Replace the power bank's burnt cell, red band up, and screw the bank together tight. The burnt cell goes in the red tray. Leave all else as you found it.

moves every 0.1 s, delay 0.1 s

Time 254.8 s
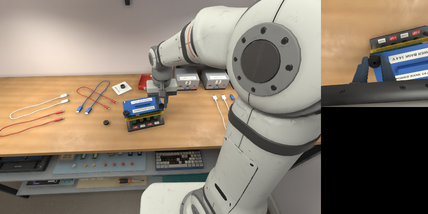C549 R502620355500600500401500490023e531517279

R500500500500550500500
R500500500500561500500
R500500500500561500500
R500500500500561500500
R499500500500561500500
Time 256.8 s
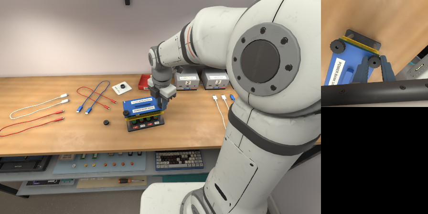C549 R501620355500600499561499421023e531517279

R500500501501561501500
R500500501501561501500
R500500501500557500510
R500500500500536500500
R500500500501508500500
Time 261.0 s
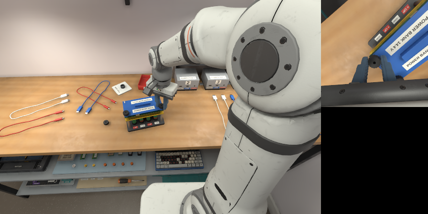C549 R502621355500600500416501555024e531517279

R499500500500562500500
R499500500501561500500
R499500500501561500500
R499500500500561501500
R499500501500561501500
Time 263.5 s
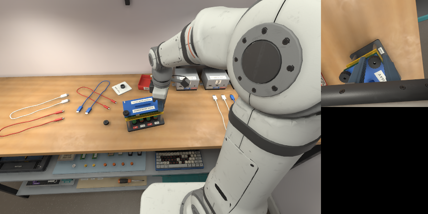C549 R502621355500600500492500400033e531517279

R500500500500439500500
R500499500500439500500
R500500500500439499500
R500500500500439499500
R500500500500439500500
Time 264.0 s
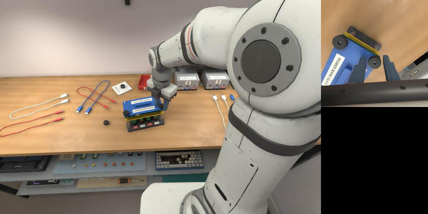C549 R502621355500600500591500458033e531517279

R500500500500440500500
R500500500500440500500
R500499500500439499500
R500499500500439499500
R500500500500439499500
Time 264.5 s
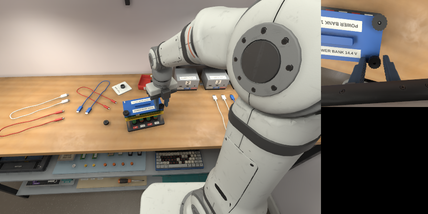C549 R502621355500600500578500562033e531517279

R500500500500439500500
R500500500500439500500
R500500500500440500500
R500500500500440499500
R500500500500439499500
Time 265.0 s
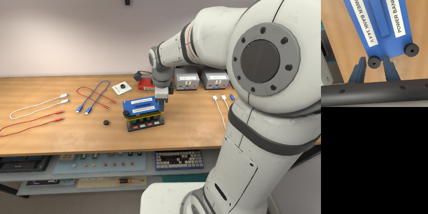C549 R501621355500600500490500600033e531517279

R500500500500439500500
R500500500500439500500
R500500500500439500500
R500500500500439500500
R500499500500443500480
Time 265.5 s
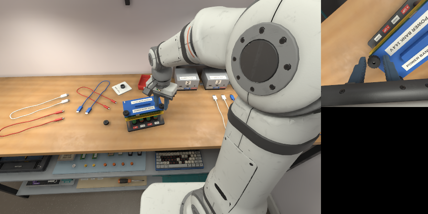C549 R501621355500600500403500525033e531517279

R500499500500463500500
R500500500500484500500
hold
R500500500500499500500
hold
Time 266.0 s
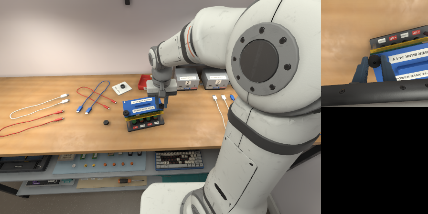C549 R502621355500600500401500490023e531517279

hold
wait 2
R500500500500523500500
R500500500500545500500
R500500500500554500500
R500500500500555500500
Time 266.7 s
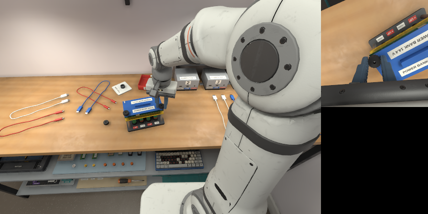C549 R502621355500600500405500531023e531517279

R499500500500556500500
R499501500500555500500
R499500500500555500500
R499500500500555500500
R499500500500555500500
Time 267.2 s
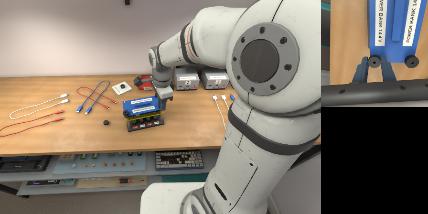C549 R502621355500600500485501599023e531517279

R499501500500555500500
R499501501500556501500
R499501501500556501500
R499501501501555500500
R499501501500555500500
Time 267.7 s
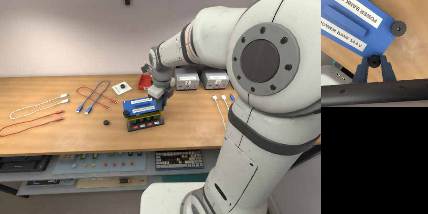C549 R502621355500600499569500572023e531517279

R499501501500555500500
R499501501500555500500
R500501501501555500500
R500501501501554500500
R500501501500546500500
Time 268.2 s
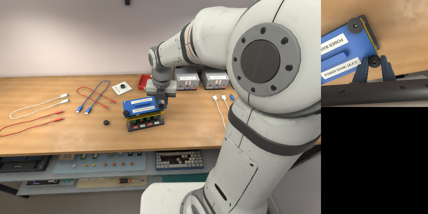C549 R502621355500600500598500481023e531517279

R500501501500538501500
R500501501500534500500
R500501501500533500500
R500501501500532500500
R500501501500532500500
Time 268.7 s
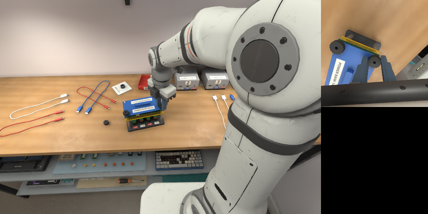C549 R501621355500600499560499420023e531517279

R501501501500532500500
R501501501500532500500
R501501501501533500500
R500501501501533500500
R499500500500532500500
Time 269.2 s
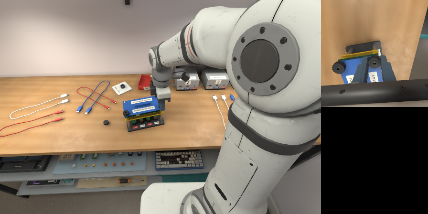C549 R502621355500600500505500400023e531517279

R499500500500531500500
R499500501500524501500
R499500501500517501500
R500500500500495500500
hold
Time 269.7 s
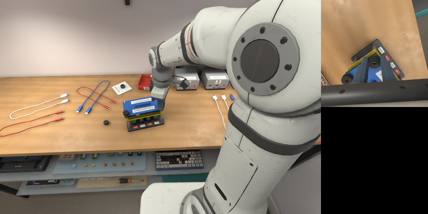C549 R502621355500600500475500403022e531517279

hold
hold
hold
R500500500500499499511
hold
hold
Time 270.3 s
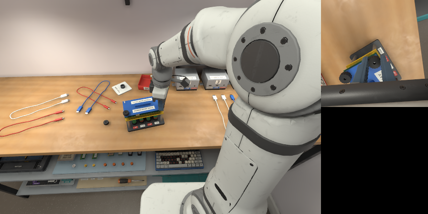C549 R502621355501600500479500402022e531517279

hold
hold
hold
R500495500500499500500
R499485500500496501500
R490479499501489501504
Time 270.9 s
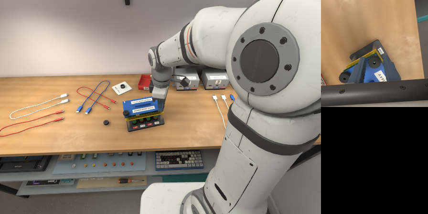C549 R502620355501600499480500402033e531517279

R471485498500477500500
R453494498500468500500
R446500497500465500500
R446500496500465500500
R445500496500465500500
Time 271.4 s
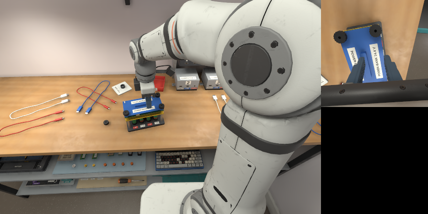C549 R482614354501600500529500404037e525518282

R445501498499465500500
R446501497499465500500
R446501497500465501500
R446501496500465501500
R448507497500462501500
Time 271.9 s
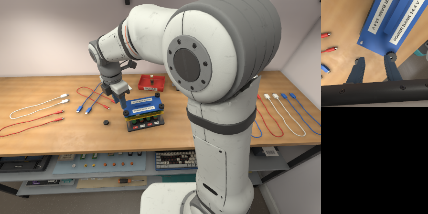C549 R456614353501600500577499436037e514522288

R455521498500456500500
R466534498500453500500
R482545499500455501500
R494547500500461501500
R500539500500470500500
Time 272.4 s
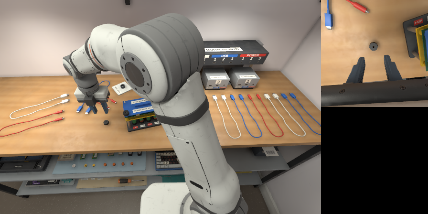C549 R436630352501600500599499516037e498531297

R500525500500480500500
R501511500500490500500
R501503500
hold
hold
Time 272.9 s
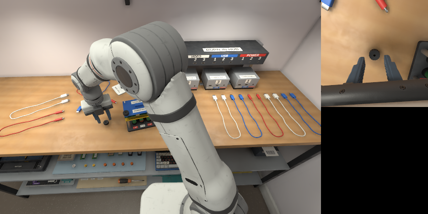C549 R436639352501600500592499540037e495532299

R500507500
R500514501500500501500
R500518501
R500515501
R500509500
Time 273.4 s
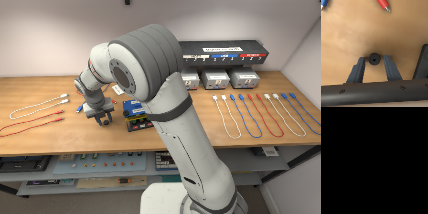C549 R436645352500600500592500540037e494534301

hold
hold
R500499500500500500481
hold
hold
hold
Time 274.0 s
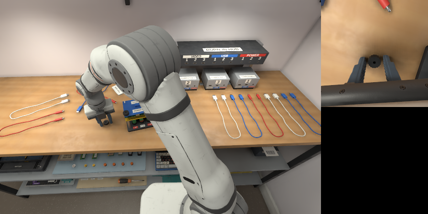C549 R436646352500600500592500540030e493535302

hold
hold
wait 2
R500487500500494500500
R500472500500485500500
R500457500500470500500
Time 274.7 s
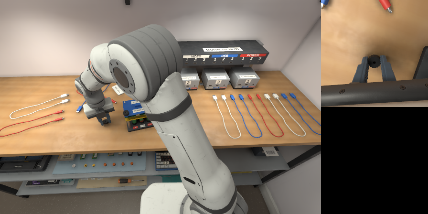C549 R436643352500600500589500545023e494534301

R501449500500457500500
R503450501501449500500
R506457501501446499500
R511468503500445499500
R515478505500444499500
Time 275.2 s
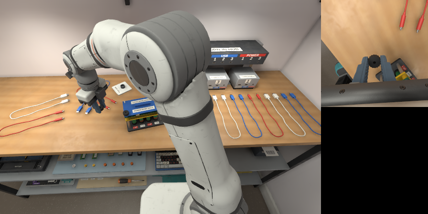C549 R438618353500600500516500599023e503527294

R518487507500444500500
R519492507501444500500
R520496507501444500500
R521498507501444499500
R522500507500444499500
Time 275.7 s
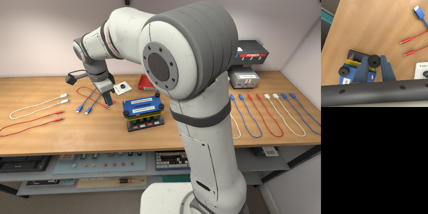C549 R447614356499600500431499573023e508525293

R522500508500444499500
R523500508501445500500
R522500507501447500500
R518500506500456499500
R512500504500467499500
